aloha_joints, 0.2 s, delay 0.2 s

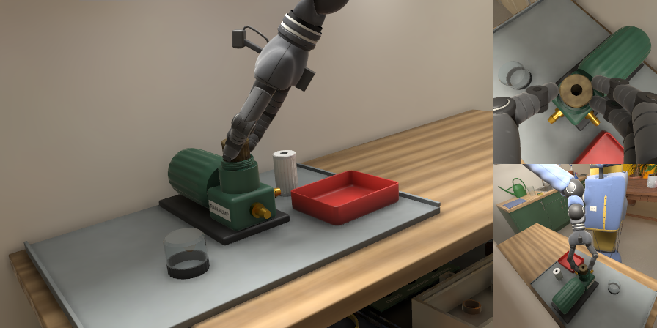R joints 138 16 -124 115 -44 0 -105, 781 79 160, 53 22 -82, 40 -92 1, 42, tips 0 -33 177, 15 31 178, -15 32 178. Torso joints 462. Base. Camera 284 685 350, 60 -75 -28, -80 -60 -11
[2.409, 0.278, -2.164, 2.006, -0.777, 0.005, -1.825, 0.28, 0.000, -0.033, 0.177, 0.015, 0.031, 0.178, -0.015, 0.032, 0.178, 0.462, 0.000, 0.000, 0.000]

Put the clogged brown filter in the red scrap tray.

[2.409, 0.278, -2.164, 2.006, -0.777, 0.005, -1.825, 0.14, 0.000, -0.027, 0.177, 0.015, 0.027, 0.178, -0.015, 0.025, 0.178, 0.462, 0.000, 0.000, 0.000]
